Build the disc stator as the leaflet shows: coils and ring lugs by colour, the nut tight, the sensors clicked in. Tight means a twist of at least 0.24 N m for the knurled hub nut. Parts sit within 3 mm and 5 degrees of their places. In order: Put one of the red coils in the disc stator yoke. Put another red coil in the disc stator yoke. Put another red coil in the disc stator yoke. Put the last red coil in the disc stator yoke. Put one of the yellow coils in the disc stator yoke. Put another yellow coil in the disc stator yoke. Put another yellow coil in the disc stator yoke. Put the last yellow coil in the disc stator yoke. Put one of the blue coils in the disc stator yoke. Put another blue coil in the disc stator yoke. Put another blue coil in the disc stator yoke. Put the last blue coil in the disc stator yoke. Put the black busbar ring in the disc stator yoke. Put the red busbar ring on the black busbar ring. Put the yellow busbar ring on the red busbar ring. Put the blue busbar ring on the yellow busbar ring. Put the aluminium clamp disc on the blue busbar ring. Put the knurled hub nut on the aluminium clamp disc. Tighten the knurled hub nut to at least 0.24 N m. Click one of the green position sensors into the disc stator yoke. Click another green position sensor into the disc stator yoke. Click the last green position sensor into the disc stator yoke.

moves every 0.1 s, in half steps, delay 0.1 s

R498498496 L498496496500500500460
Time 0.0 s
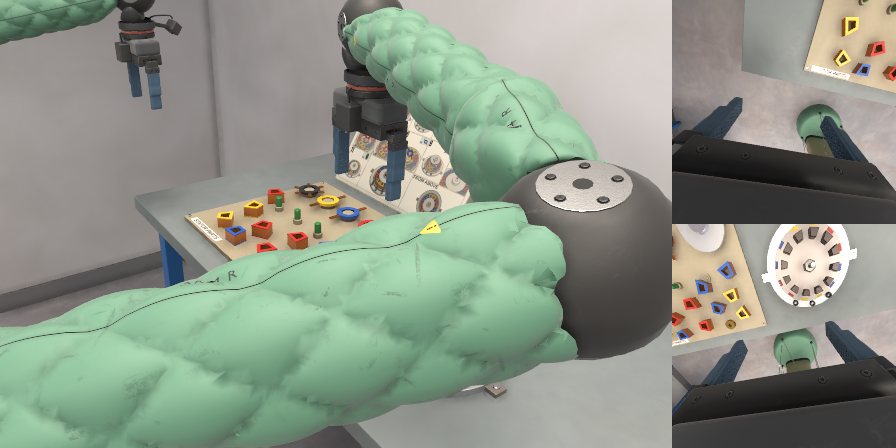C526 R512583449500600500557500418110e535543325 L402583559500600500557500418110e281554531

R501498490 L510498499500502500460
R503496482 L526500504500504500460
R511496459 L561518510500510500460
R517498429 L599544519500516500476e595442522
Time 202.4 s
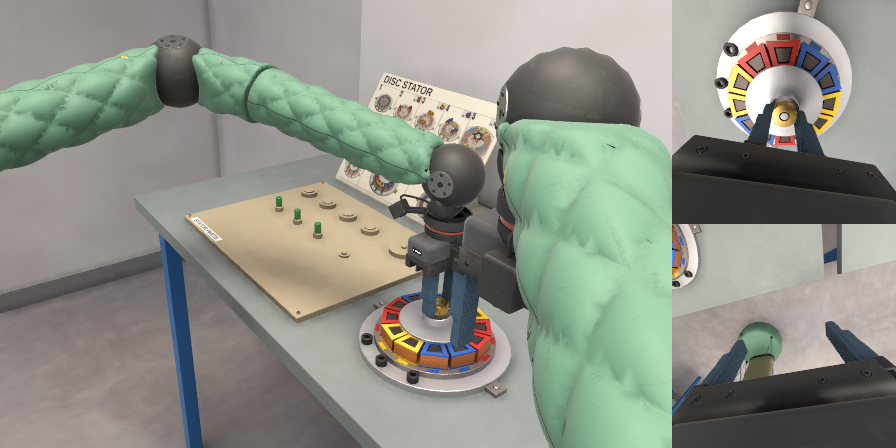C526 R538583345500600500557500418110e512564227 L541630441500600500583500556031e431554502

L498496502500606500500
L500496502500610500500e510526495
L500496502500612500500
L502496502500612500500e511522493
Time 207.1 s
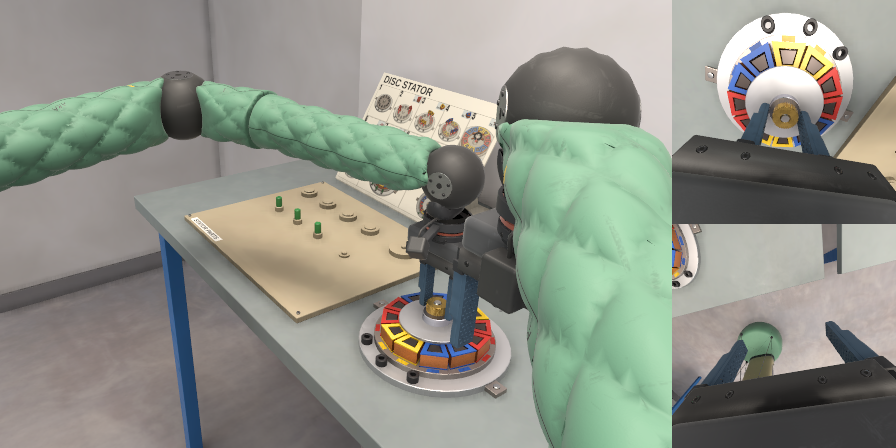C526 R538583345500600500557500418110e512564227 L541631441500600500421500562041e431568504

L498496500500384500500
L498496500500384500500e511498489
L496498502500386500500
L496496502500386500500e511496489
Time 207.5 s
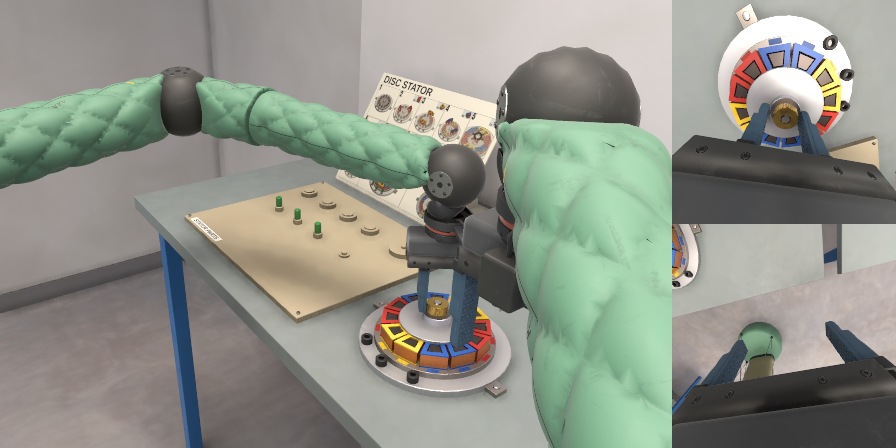C526 R538583345500600500557500418110e512564227 L541631441500600500401500483041e431566504

L496496502500386500500
L498496500500384500500e513496487
L498498500500384500500
L498496500500386500500e513496487
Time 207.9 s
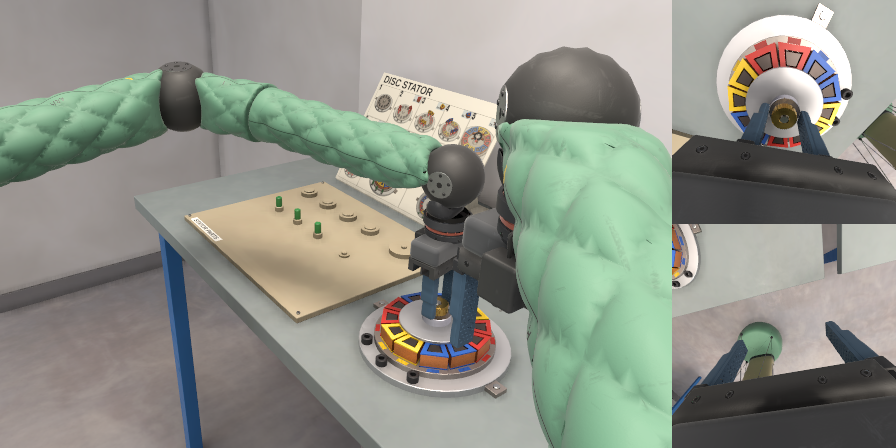C526 R538582345500600500557500418110e512564227 L541631441500600500446500416041e431563504

L496498502500384500500
L496494500500386500500e509492489
L496498500500386500500
L498496500500384500500
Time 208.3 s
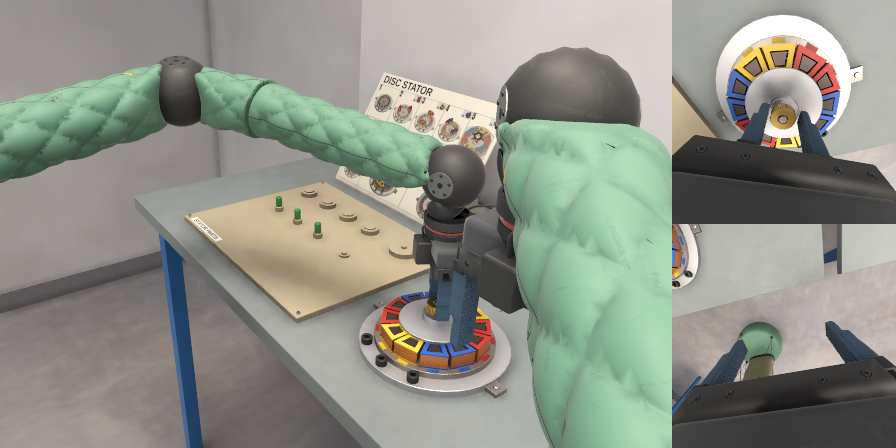C526 R538583345500600500557500418110e512564227 L541631441500600500526500403041e431560503

L498496502500384500500e511498489
L498496502500386498500
L496496500500386498500e511488487
L496498500500384500500
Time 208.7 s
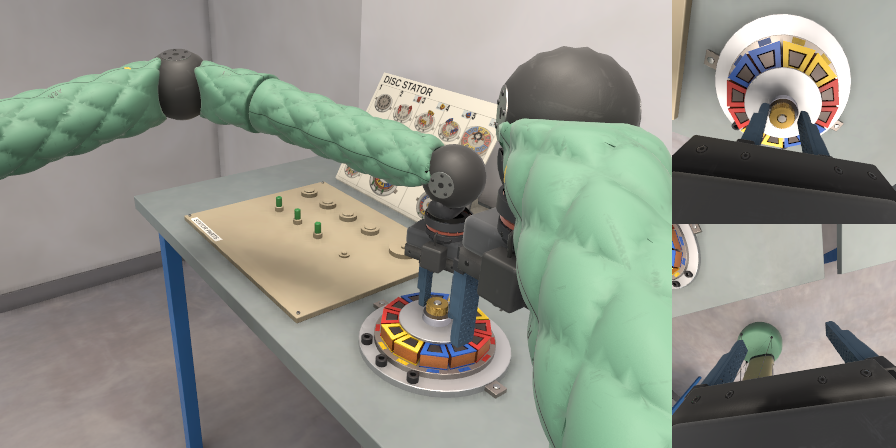C526 R538582345500600500557500418110e512564227 L541631441500600500590500456041e431557503

L498496500500388500500e511494487
L498496500500384500500
L496496500500402500500e511492487
L496498500500424500500
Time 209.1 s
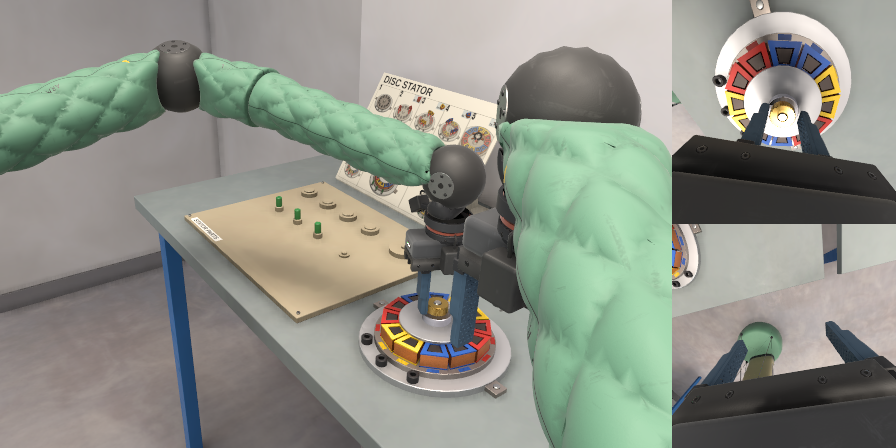C526 R538582345500600500557500418110e512564227 L541631441499600500594500535041e431554502

L498496500500456498500
L498498500500480498500
hold
hold
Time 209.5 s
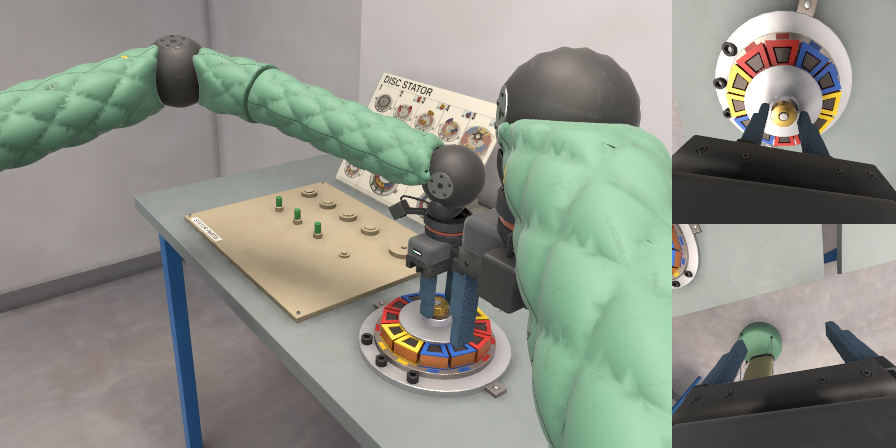C526 R538582345500600500557500418110e512564227 L541631441500600500580500560041e431553502

L496496502500502500460
hold
hold
hold
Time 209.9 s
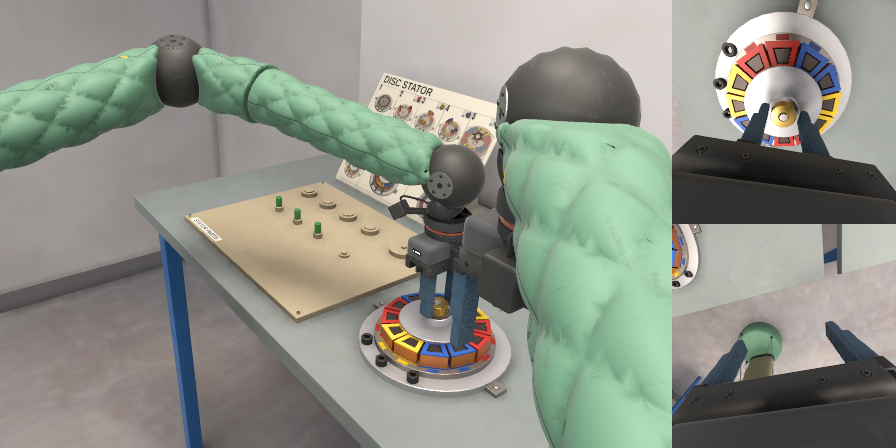C526 R538582345500600500557500418110e512564227 L541631441500600500581500559031e431553502

hold
L500496500500532500500
L500496500500576500500e513518491
L500496500500602500500
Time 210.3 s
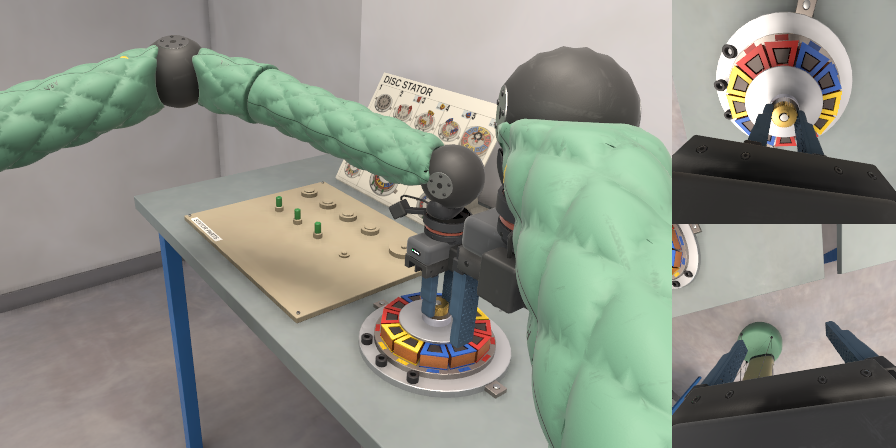C526 R538582345500600500557500418110e512564227 L541631441500600500589500546031e431554502

L500496502500610500500
L500496502498614500500e510530497
L500496502498612500500
L502496502500612498500e513524493
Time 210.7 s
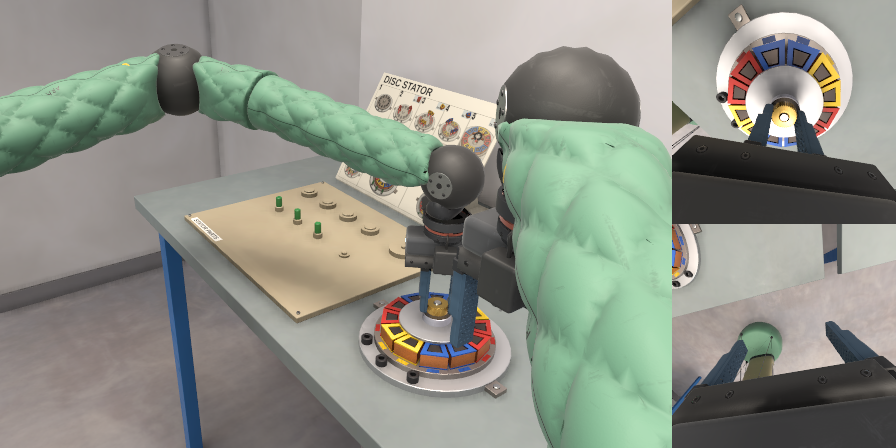C526 R538582345500600500557500418110e512564227 L541631441499600500595501469031e431558503

L502496502500612498500
L502496500500612498500e511520493
L502496500500612498500
L502498500500614498500e508522495
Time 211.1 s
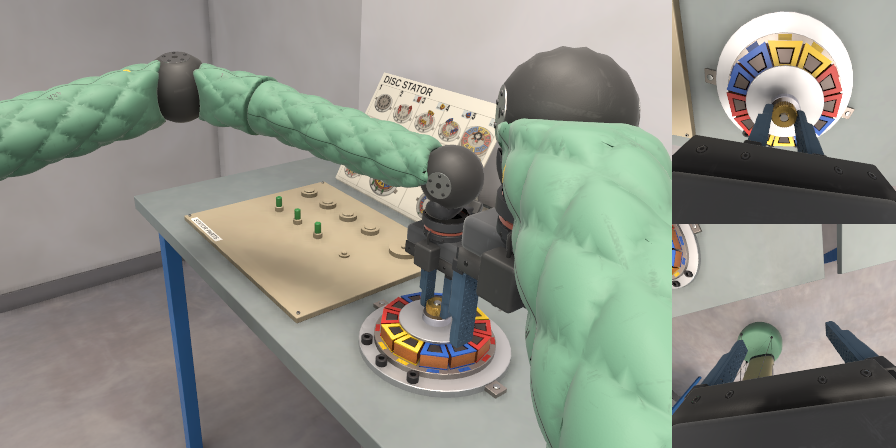C526 R538582345500600500557500418110e512564227 L540631441499600500544501410031e431561503

L504498500498612498500
L504498500498610500500e513522491
L502496498498612498500
L502496498500612498500e509516493
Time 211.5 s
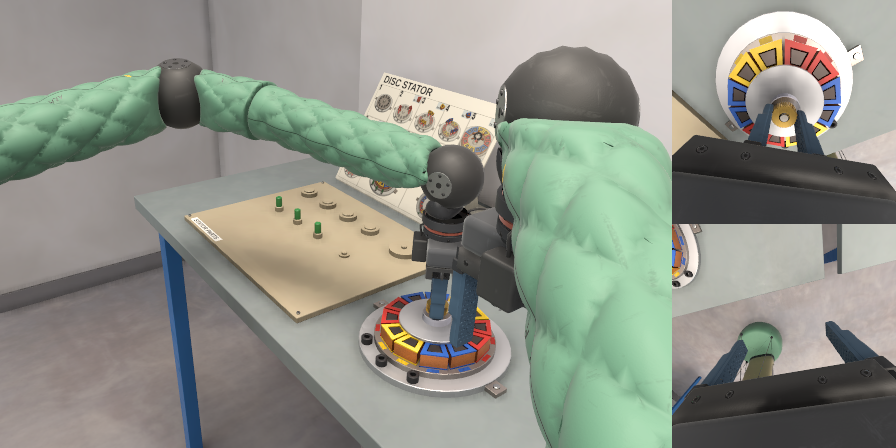C526 R538582345500600500557500418110e512564227 L541631441499600500465500406031e431564504

L502496498500612498500
L500496498498610498500e511518493
L500496498498610498500
L500496500498612498500e511518493
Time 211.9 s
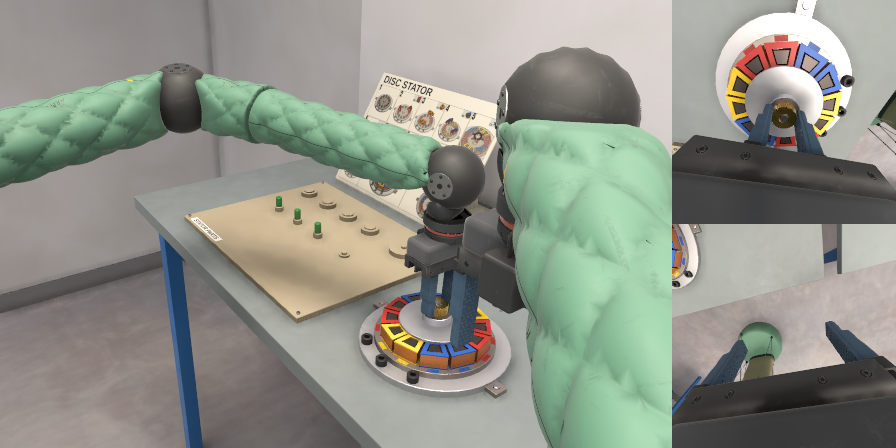C526 R538582345500600500557500418110e512564227 L541631441499600500408500460031e431566504

L500496500498612500500
L500496498498612500500e511516491
L500496498498610500500
L502496498500614498500e511516491
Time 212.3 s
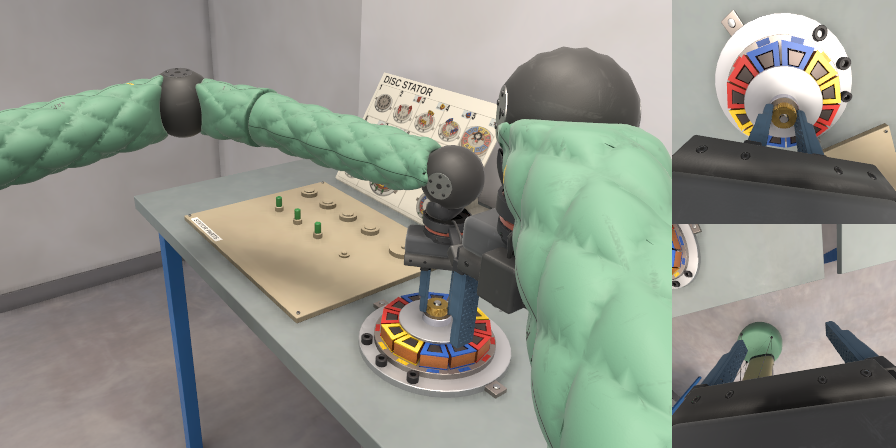C526 R538582345500600500557500418110e512564227 L541631441499600500407499538031e431567504

L502496500500614498500
L502496500498612498500e509514493
L502496500498610500500
L502496498498614498500e511512491
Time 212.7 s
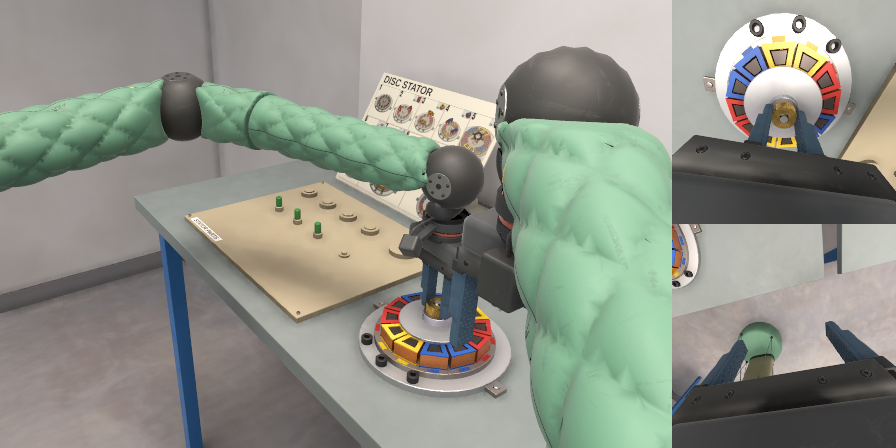C526 R538582345500600500557500418110e512564227 L541631441499600500454500589031e431569504

L502496498498610498500
L502496498498580498500
L502496498498538498500
hold
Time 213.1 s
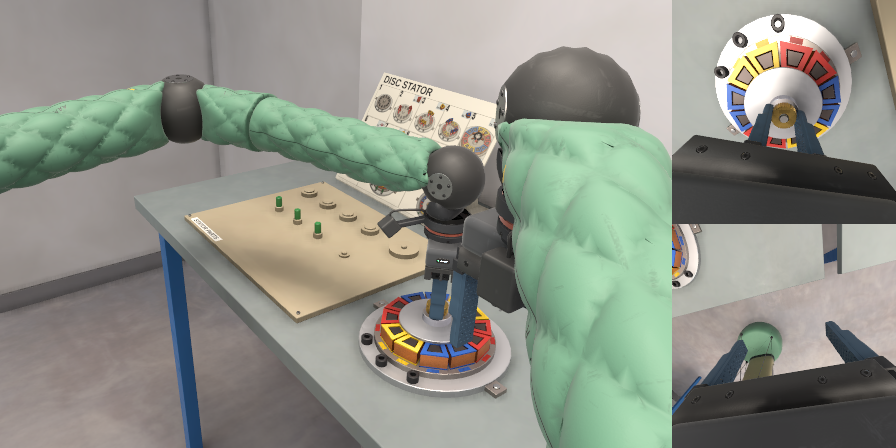C526 R538582345500600500557500418110e512564227 L541631441499600500528500596031e431570504

hold
L498496500500500500500
hold
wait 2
L496496500
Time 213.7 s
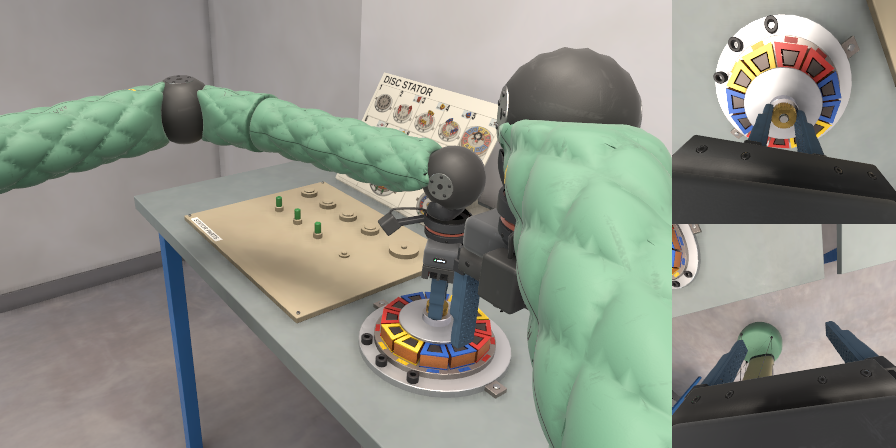C526 R538583345500600500557500418110e512564227 L541631441499600501529500596031e431570504

hold
hold
hold
L496496500500500500510
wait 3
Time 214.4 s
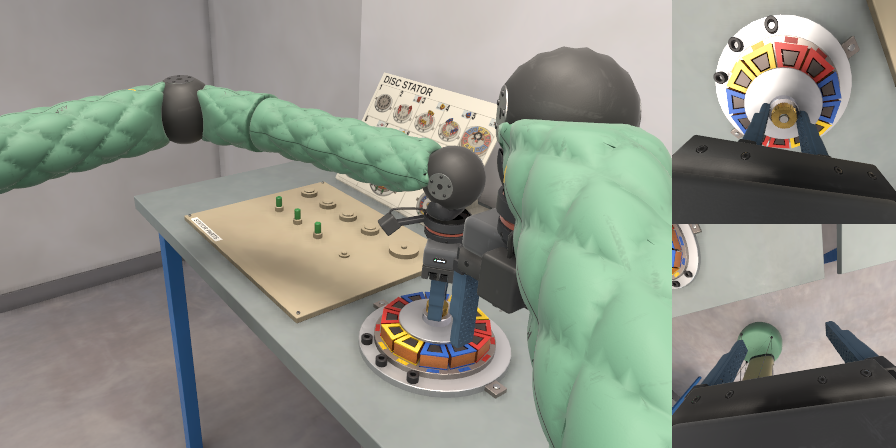C526 R538582345500600500557500418110e512564227 L541631441499600501529500596041e431570505

L498496502500498500500
L500498500498466496500
L502498498498424496500e511508491
L500498500500396498500
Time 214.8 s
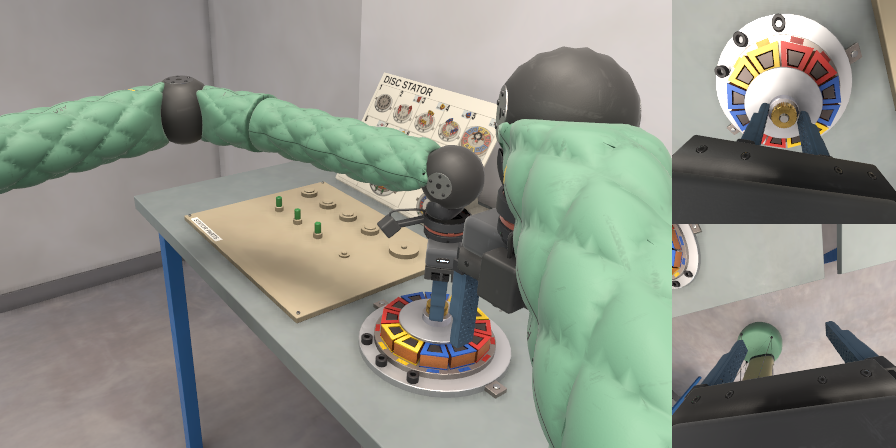C526 R538582345500600500557500418110e512564227 L541631441500600500503500600041e431570505

L498494500500392500500e511500489
L498498500500390500500
L498496500500390500500e511498489
L496498500500392500500
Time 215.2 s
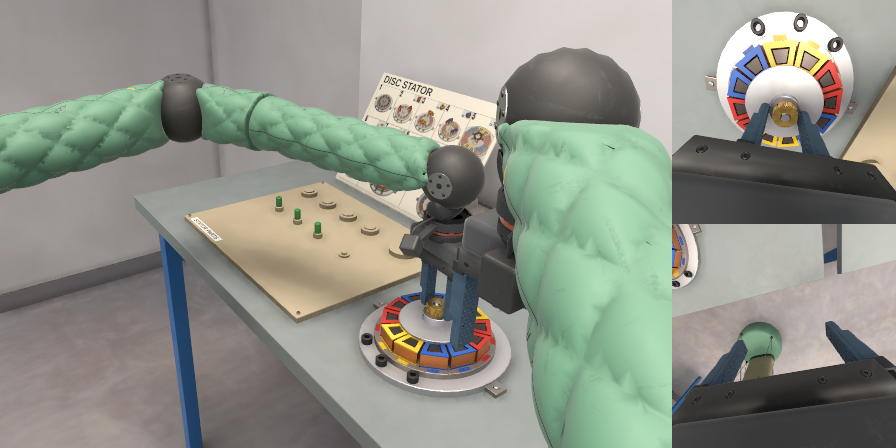C526 R538582345500600500557500418110e512564227 L541631441500600500430500572041e431569505

L496496502500392500500
L498498500500390500500e511502489
L498496500500392500500
L498496500500392500500e511498489
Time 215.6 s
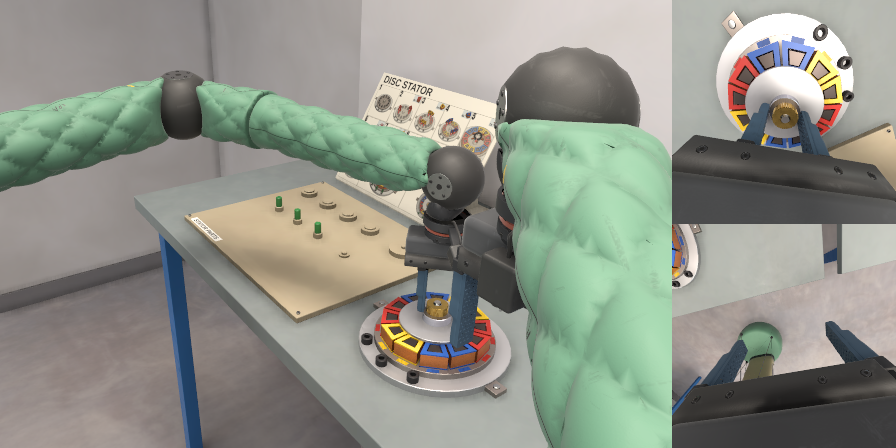C526 R538582345500600500557500418110e512564227 L541631441500600500400500501041e431568504

L496496502500392500500
L498496500500392500500e511498489
L496498500500392500500
L496496500500392500500e511496489
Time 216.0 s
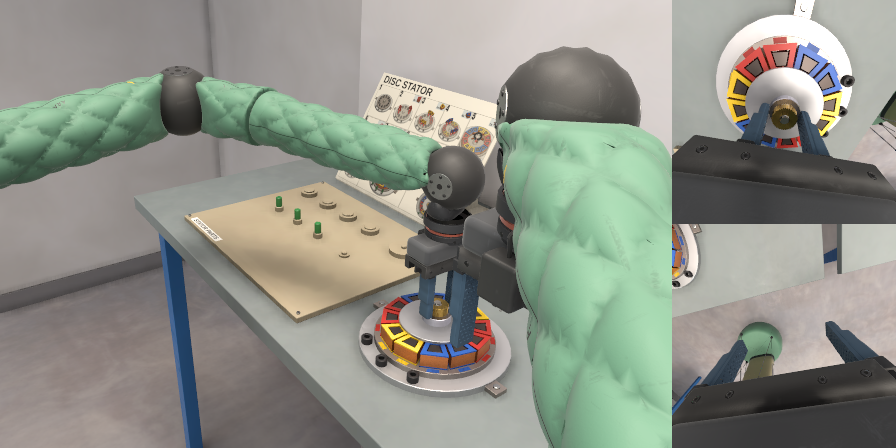C526 R538582345500600500557500418110e512564227 L541631441500600500429500430041e431566504

L496496502500392500500
L498496500500392500500
L498498500500392500500e511500489
L498498500500410500500
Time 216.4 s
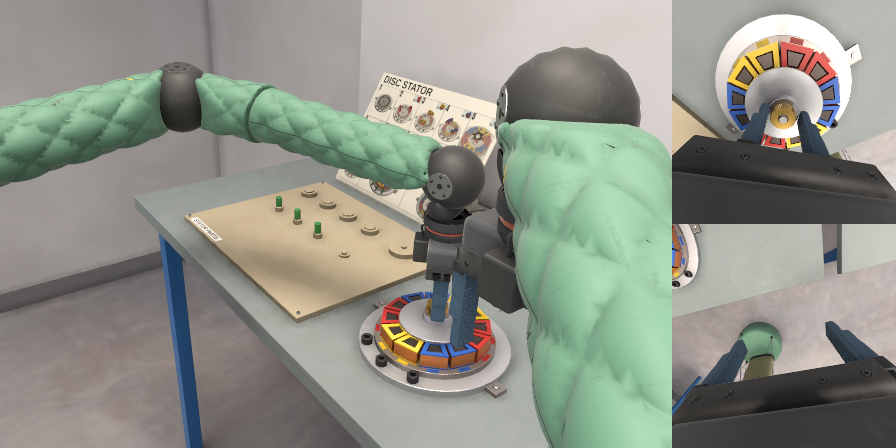C526 R538582345500600500557500418110e512564227 L541631441500600500500500400041e431564504

L498494502500432498500
L496496502500460500500
hold
hold
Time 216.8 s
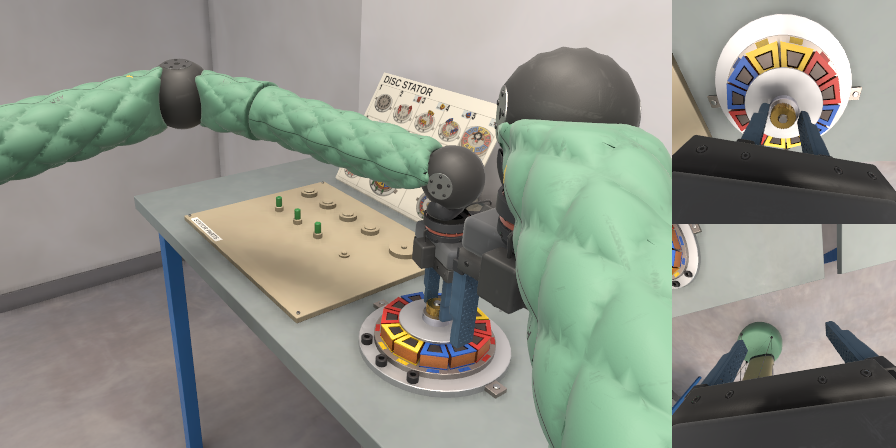C526 R538582345500600500557500418110e512564227 L541631441499600500533500405041e431563504

L498496500500500498460
hold
hold
hold
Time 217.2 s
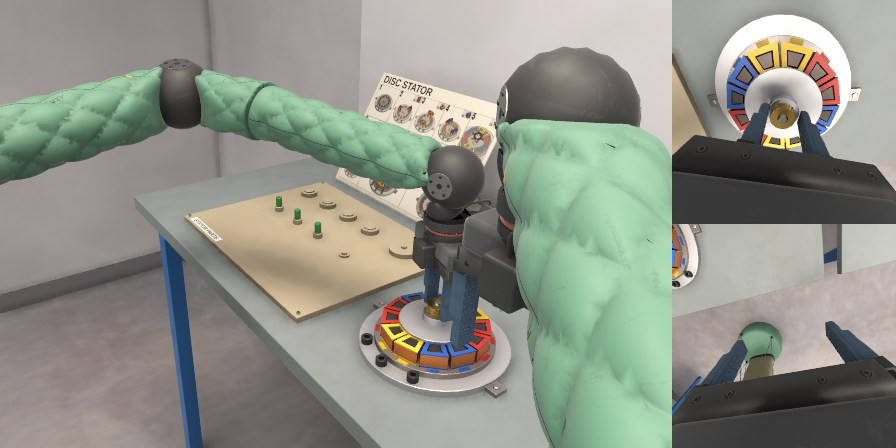C526 R538582345500600500557500418110e512564227 L541631441500600500533500406031e431563504

hold
hold
L498498498500504500500
L498498498500536500500e515508487
L498498498500576500500
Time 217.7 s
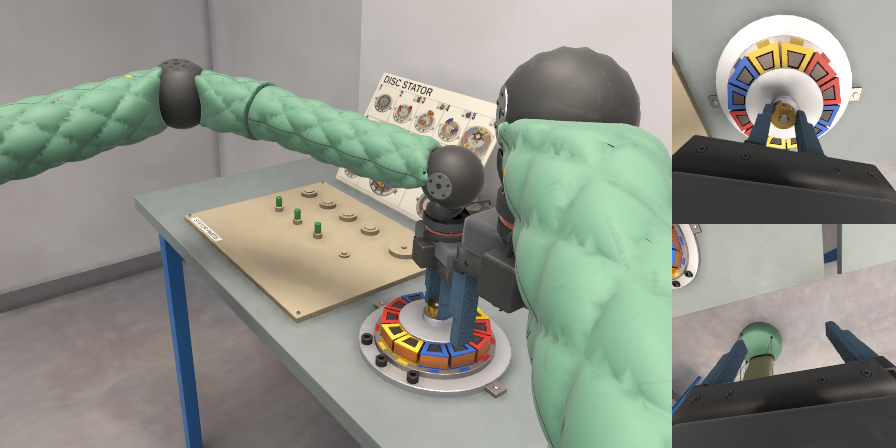C526 R538582345500600500557500418110e512564227 L541631441500600500524500403031e431563504

L498498498500602500500e509518493
L496498500500606500500
L498498500500608500500e509518493
L498498500500606500500
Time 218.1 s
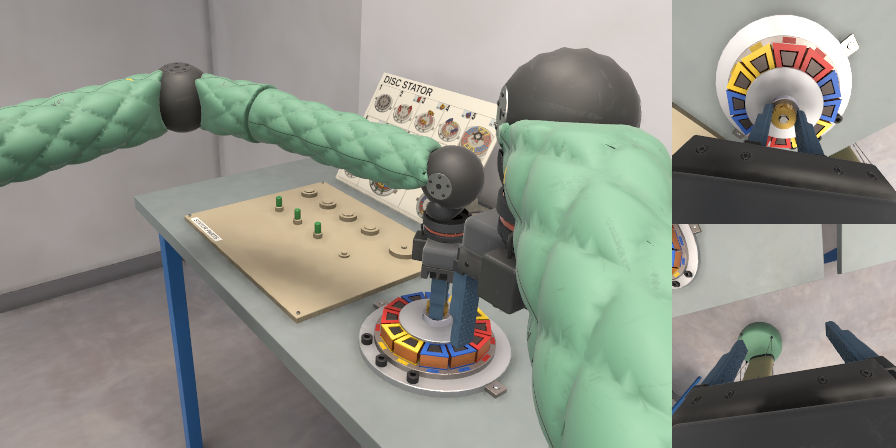C526 R538582345500600500557500418110e512564227 L541631441500600500451500413031e431565504

L498498500500604500500e511514491
L498498500500604500500
L498498500500606500500
L500498502500610500500e511516491
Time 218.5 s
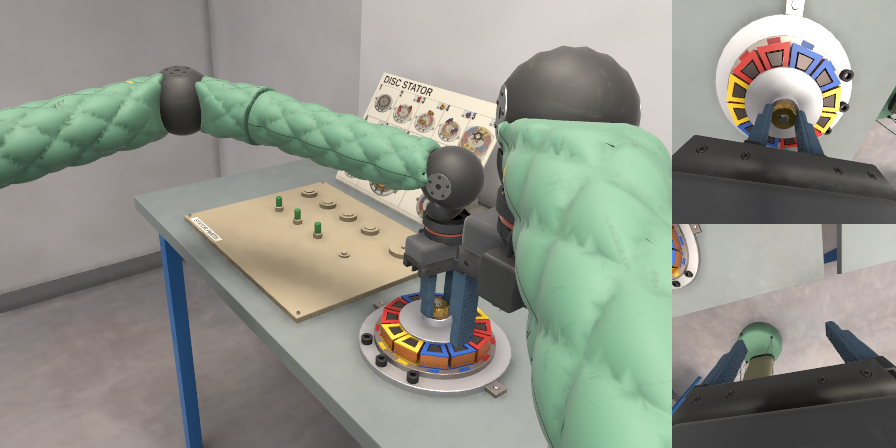C526 R538582345500600500557500418110e512564227 L541631441500600500404500471031e431567504

L500498502500608500500
L500498502500606500500
L500498502500584500500e511516491
L502498502500556500500
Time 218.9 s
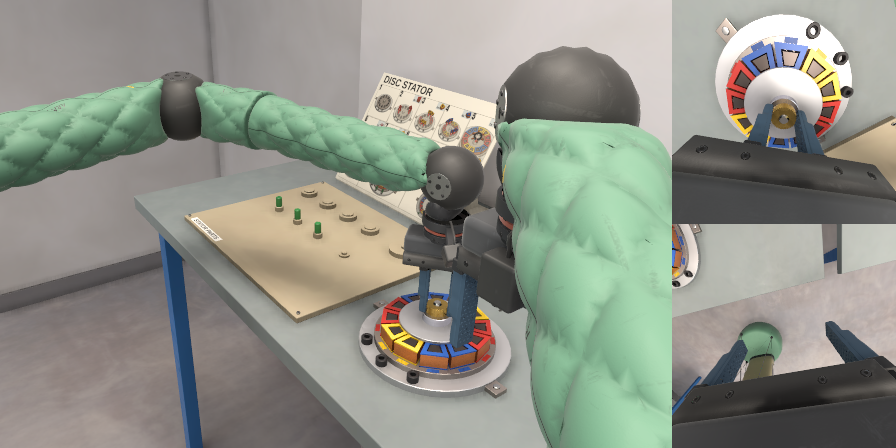C526 R538582345500600500557500418110e512564227 L541631441499600500409500541031e431569505

L502498502500544498500
L502498502500540498500
L502498502500538498500e513504489
L502498502500538498500
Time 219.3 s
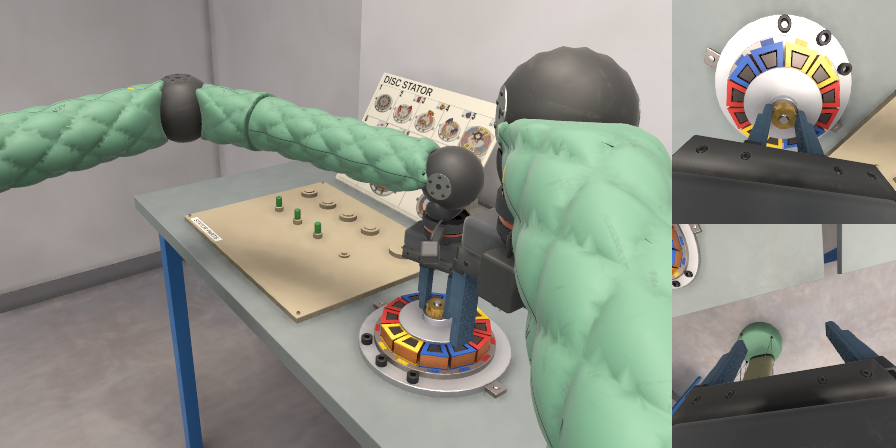C526 R538582345500600500557500418110e512564227 L541631441499600500425499566031e431569505

L502498502500538498500
L502498502500540498500
L502498500500538498500
L502498500500538498500
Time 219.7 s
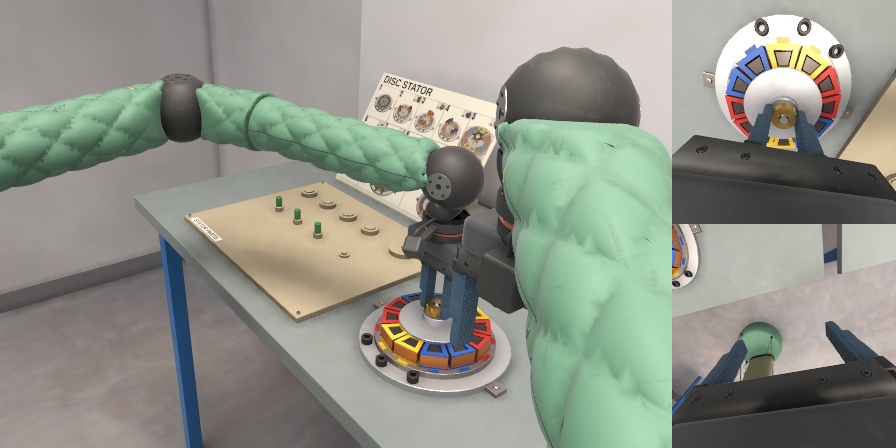C526 R538582345500600500557500418110e512563227 L540631441499600500446499584031e431570505

L504498500500538498500
L504498500500538498500e509506491
L504498500500538498500
L502498500498538498500
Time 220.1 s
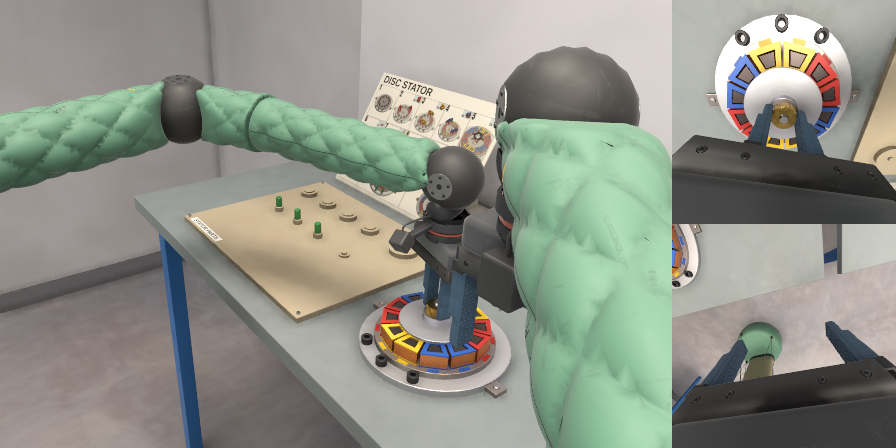C526 R538583345500600500557500418110e512564227 L541631441499600500471499596031e431570504

L502498500498540498500
L502498500498540498500e511506491
L502498498500540498500
L500498498500540498500
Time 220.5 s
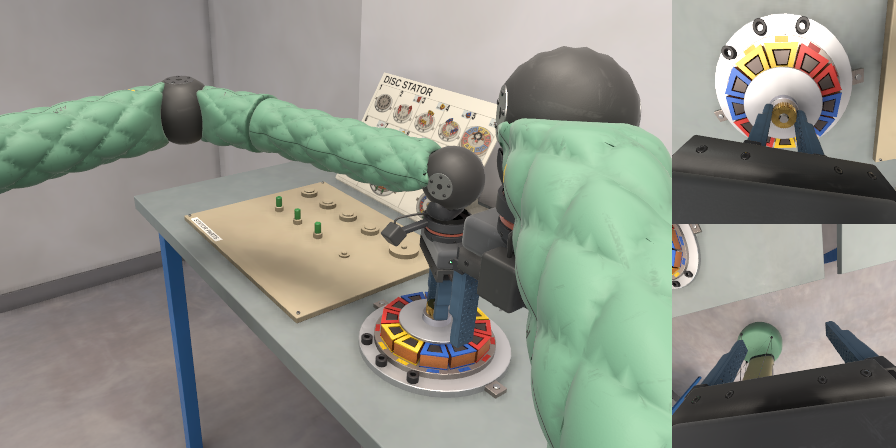C526 R538582345500600500557500418110e512563227 L541631441499600500498500600032e431570504

L498498498500532498500
L498496498500522498500
L496496498500516500500
L496496500498514500500
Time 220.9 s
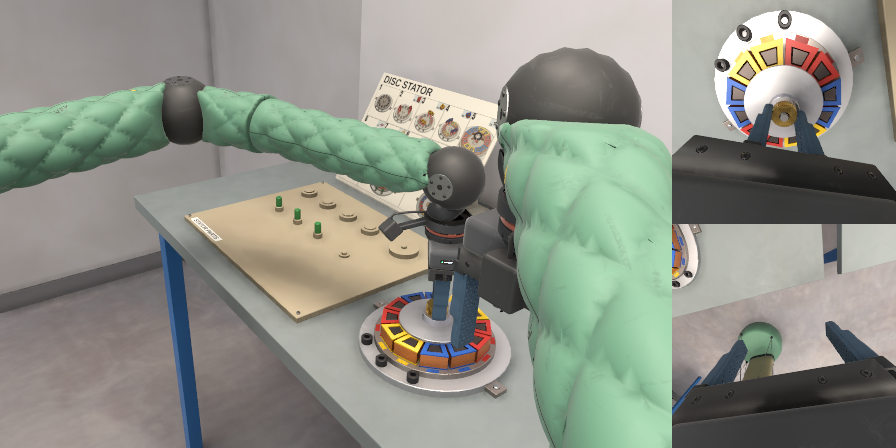C526 R538583345500600500557500418110e512563227 L541631441500600500516500599031e431571505

L496496500498514500500
L498496500500514500500
hold
hold
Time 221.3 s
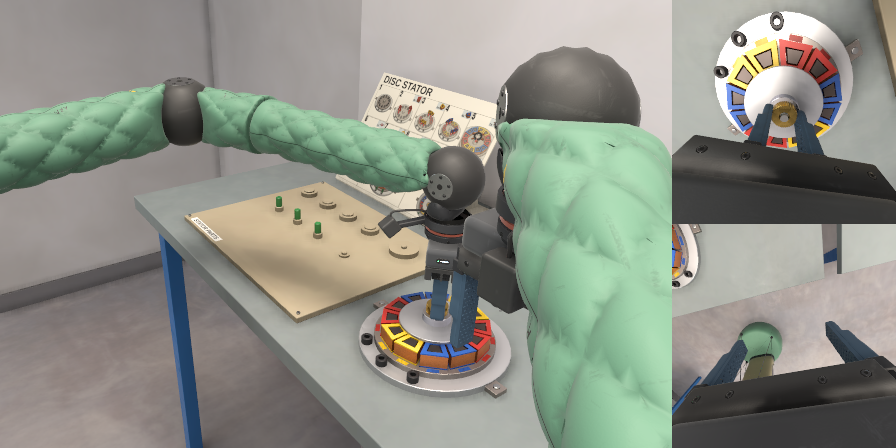C526 R538582345500600500557500418110e512563227 L541631441499600500524500597031e431571505

hold
hold
L498496500500502498510
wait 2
L496498500
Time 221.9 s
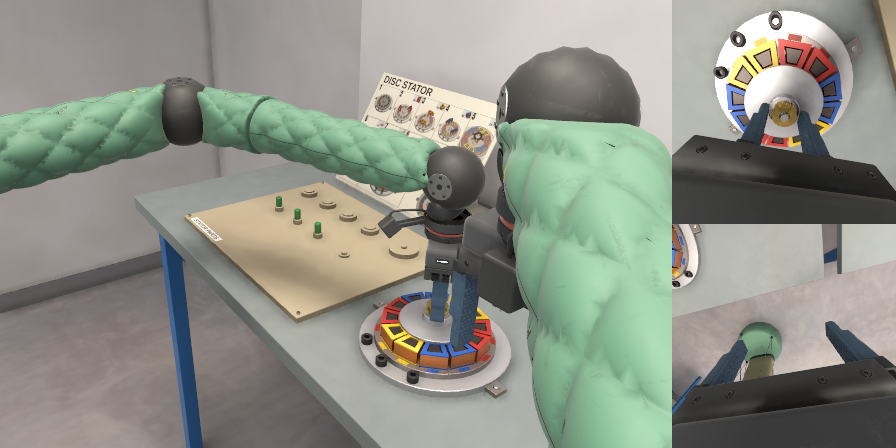C526 R538582345500600500557500418110e512563227 L541631441500600500524500597041e431571505

L496498500500484500500
L496498500500446500500e509504491
L498496500500412500500
L498496502500396500500e511500489
